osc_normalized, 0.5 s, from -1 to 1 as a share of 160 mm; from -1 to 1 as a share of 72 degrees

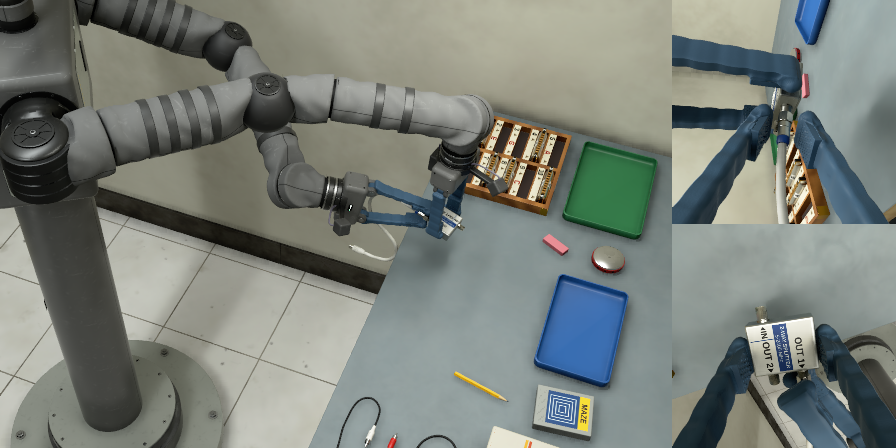R 718 -221 925, -3 3 -100, -72 -70 0, 54. L 683 -199 922, 94 -26 -21, -20 7 -98, 21. Camera 243 -1366 2241, 15 66 -74, 98 -21 2

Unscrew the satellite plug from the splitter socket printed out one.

[0.000, 0.000, 0.000, 0.000, 0.000, 0.000, 0.30, 0.000, -0.001, -0.001, 0.009, -0.015, -0.001, 0.89]
